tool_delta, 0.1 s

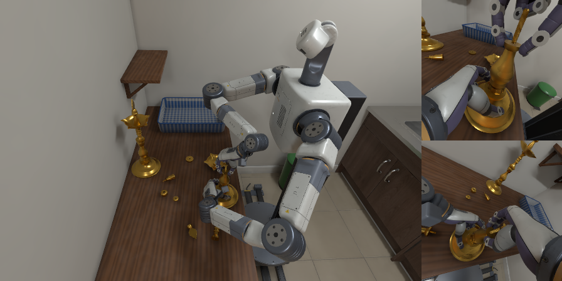R 92 741 671, 0 100 -1, -91 0 42, 22, tips 16 27 123, 24 63 125, 6 66 126, -10 42 56, -22 42 51. L 90 871 670, 61 64 47, 55 9 -83, 78, tips 15 0 124, 24 -93 126, 6 -93 126, -10 -40 66, -21 -39 60. Base. Camera 1721, 2 64 76, 100 -4 0

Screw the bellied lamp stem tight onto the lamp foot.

R497500499500499504485t498509498i499495499m500492497r500501499l500500500 L501499500500500500500t500501500i500500500m500500500r500500500l500500500 B500500500
